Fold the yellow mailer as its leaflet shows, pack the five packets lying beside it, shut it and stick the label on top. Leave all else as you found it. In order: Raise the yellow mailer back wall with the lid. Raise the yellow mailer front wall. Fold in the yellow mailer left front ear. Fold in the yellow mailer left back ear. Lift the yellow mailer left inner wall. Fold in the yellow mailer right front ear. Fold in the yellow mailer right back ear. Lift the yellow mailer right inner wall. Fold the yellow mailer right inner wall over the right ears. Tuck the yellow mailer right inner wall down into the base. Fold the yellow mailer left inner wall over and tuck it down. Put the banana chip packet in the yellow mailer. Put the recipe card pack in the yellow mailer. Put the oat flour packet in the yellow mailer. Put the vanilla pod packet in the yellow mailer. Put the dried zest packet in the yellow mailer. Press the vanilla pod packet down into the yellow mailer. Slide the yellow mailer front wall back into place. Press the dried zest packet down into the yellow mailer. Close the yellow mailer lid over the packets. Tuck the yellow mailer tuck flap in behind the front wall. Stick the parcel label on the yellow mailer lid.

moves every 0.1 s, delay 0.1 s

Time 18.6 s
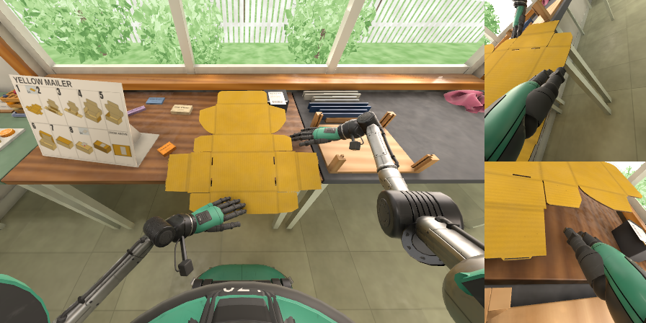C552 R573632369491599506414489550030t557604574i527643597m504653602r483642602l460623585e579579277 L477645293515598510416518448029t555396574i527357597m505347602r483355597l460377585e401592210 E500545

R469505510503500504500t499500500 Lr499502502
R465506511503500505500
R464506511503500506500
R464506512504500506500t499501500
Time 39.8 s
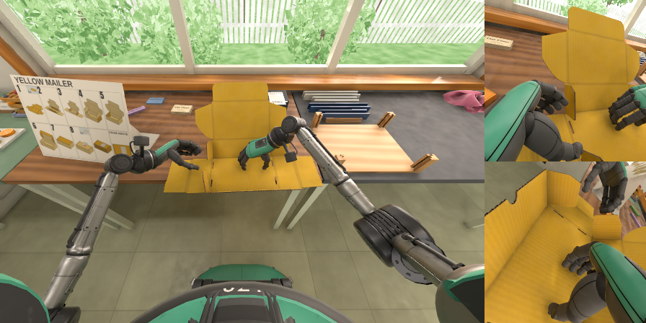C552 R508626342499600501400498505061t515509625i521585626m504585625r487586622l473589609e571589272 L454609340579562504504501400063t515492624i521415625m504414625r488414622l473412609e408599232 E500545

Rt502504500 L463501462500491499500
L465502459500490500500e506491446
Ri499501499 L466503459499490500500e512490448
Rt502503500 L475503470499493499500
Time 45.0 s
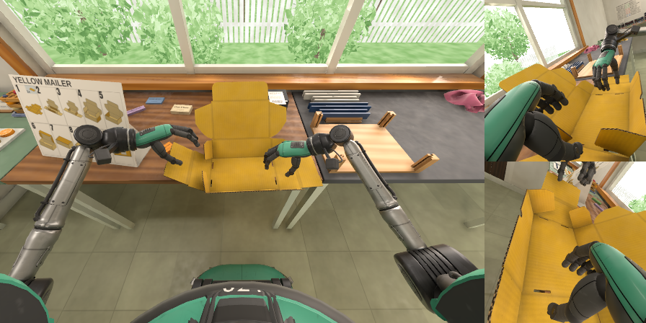C552 R528618333476597493408480534062t516509624i521585625m504587626r487586622l473589609e587593250 L453595334557582502432548444063t515492624i521414625m504414625r488414622l473412609e398590246 E500545

R541501483489526520500e502506450 L548544514506520526500
R533502484489526521500 L543542510507522528500
R526503485489526521500 L533537504506519525500
R519502486489526521500 L520529500504514518500
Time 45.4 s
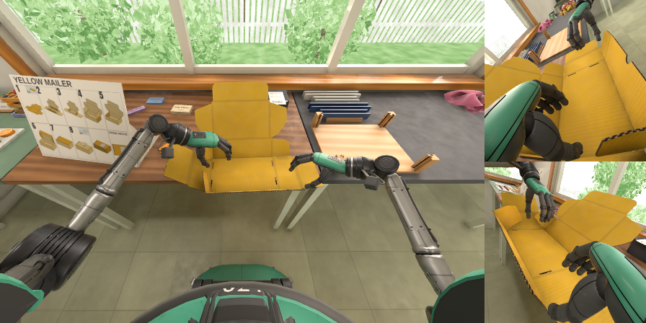C552 R547617324441580496443461572062t515508624i521585625m504585625r487586622l473589609e588596228 L476615341518598497405517475063t515492624i521414625m504414625r488414622l473412609e408588266 E500545

R513502486489526521500 L509525498502508510500
R507502487489526520500 L503523499
R490502490492519515500 L500516500501500501500
R468502495 L498511499t500499500
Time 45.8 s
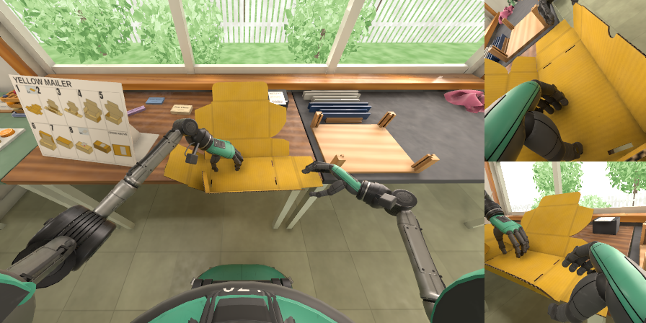C552 R553617319420558513489463592062t515508624i521585625m504585625r487586622l473589609e577598210 L482626341501600500401501489062t515493624i521415625m504415625r488414622l473412609e414587272 E500545

R466499508498501501500
R483494524496500500500
R493492532493500500500
R493493534491500499500 Lm499498501
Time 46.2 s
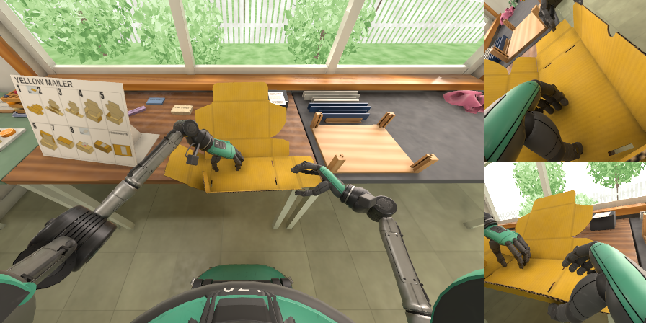C552 R542616321417554516497467594062t515508624i521585625m504585625r487586622l473589609e573600211 L482626342501600501401501489063t515492624i521415625m504415625r488414622l473412609e415587272 E500545

R486496531489501499500
R477497526487501499500
R471499517486501499500
R468501507485501499500 Lt500498501
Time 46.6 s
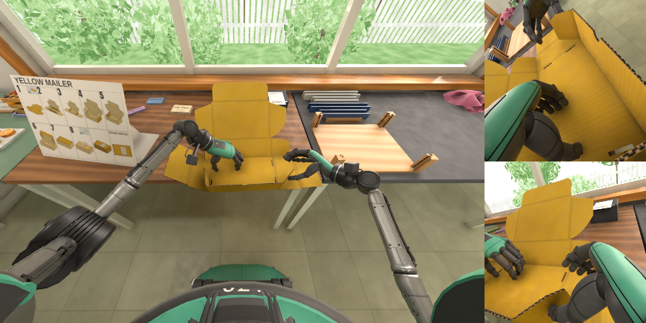C552 R536614335418556507497484599063t514507624i521585625m504585625r487586622l473589609e577601225 L482626342501600501401501489063t515493624i521415625m504416625r488414622l473412609e414587272 E500545

R468503498489500499500t503502501 Lm499497502
R468505492495500499500
R472508485 L498512499
R477510479e487504478 Lm499496501
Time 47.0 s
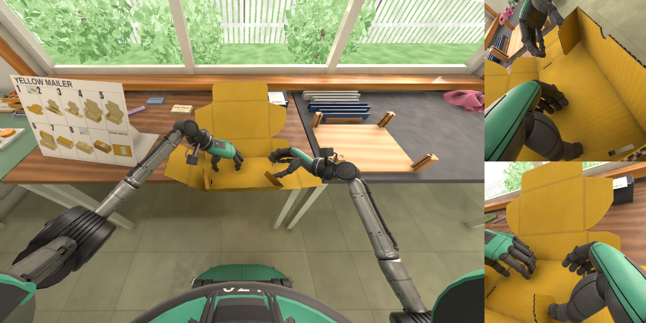C552 R522615335418558498497500600061t515509625i521585625m504585625r487586622l473589609e575602229 L482626342501600501401501489062t515493625i521415625m504416625r488414622l473412609e414587272 E500545

R485509483 Lt500498500
hold
R507497510t500498499 Lt500498500m499496502
R522489526 Lm499496502
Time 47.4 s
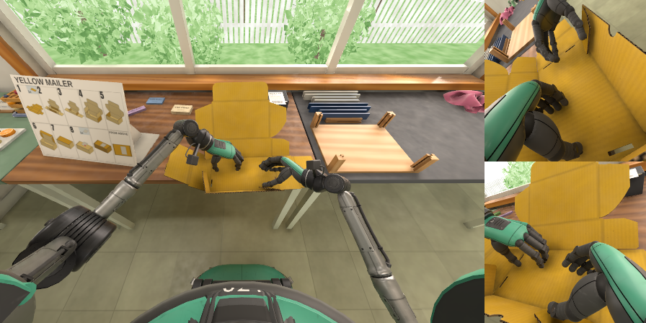C552 R516617328418558498497500600060t516510625i521585625m504585625r487586622l473589609e572603223 L482626342500600501401501489062t515492625i521414625m504415625r488414622l473412609e414587272 E500545

R536484530
R545485523t499499500 Lm499495502
R546491521499500497500
R542499527498500492500
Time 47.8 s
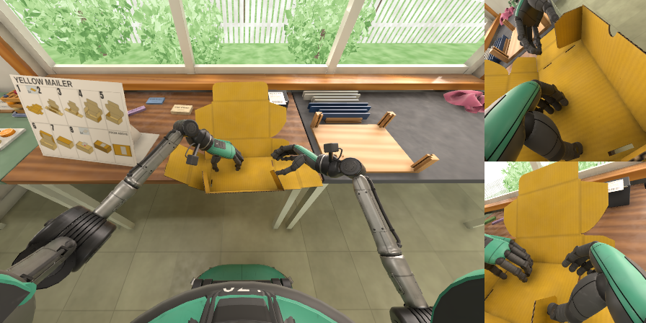C552 R527612337418558498497500600062t516508624i521585625m504585625r487586622l473589609e578601232 L482626342501600501401501489062t515492625i521415625m504415625r488414622l473412609e414587272 E500545

R535506536497500486500
R529513542497499482500
R524516544497499480500
R523517544496500479500 Lm499494502
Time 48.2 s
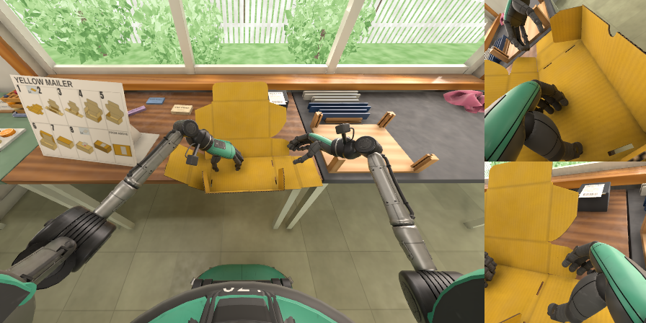C552 R546614351430571494496504600062t515508624i521585625m504585625r487586622l473589609e585595247 L482626342501600501401501489062t515492625i521415625m504415625r488414622l473412609e414587272 E500545

R503513532497500484500 Lt500497500
R472507514 Li500499500
R466500494501501501500 Lt500497499
R485494479502501508500
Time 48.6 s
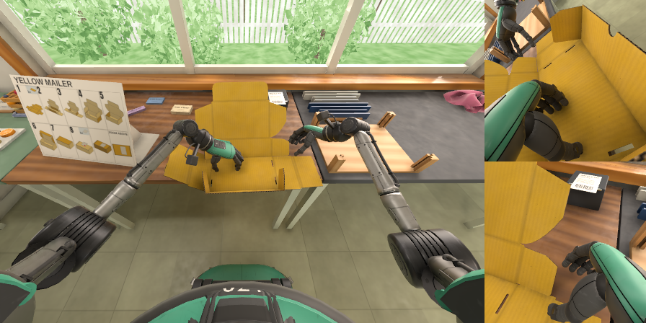C552 R547620364447584490497509600062t515508624i521585625m504585625r487586622l473589609e583590261 L482626342501600501401501489062t515492625i521415625m504415625r488414622l473412609e414587272 E500545

R499492471501501514500 Lm499494502
R500493469500502518500 Lt500498500
R494494471500501518500
R485495474502500515500i500498500
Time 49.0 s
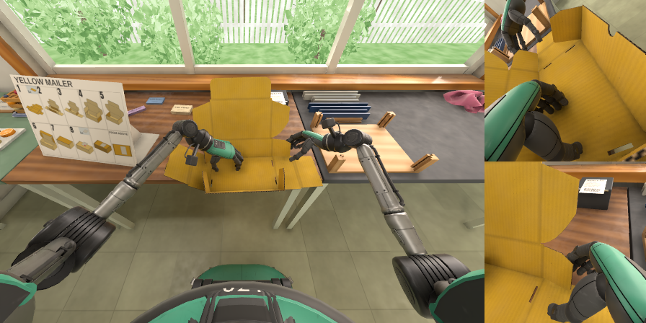C552 R542616353432573494498507600063t515508624i521587625m504585625r487586622l473589609e584595249 L482626342501600501401502489063t515492624i521414625m504415625r488414622l473412609e414587272 E500545

R477495482503500510500 Lt500497501m499493502
R471495491503500506500 Li500500501
R468497502503500503500i501498500
R467501510e482506509
